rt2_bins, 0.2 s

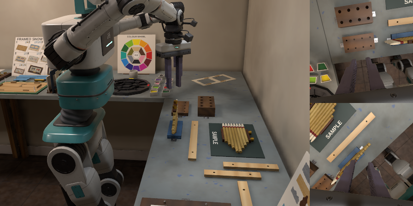R 406 -46 247, 0 0 -100, -83 -55 0, 32. L 408 269 249, 0 0 -100, -4 -100 0, 24. Base. Camera 447 -1201 628, -9 92 -37, 100 9 -3

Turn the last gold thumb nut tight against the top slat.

1 128 128 128 128 128 128 191 128 128 128 128 128 128 207 128 128 128
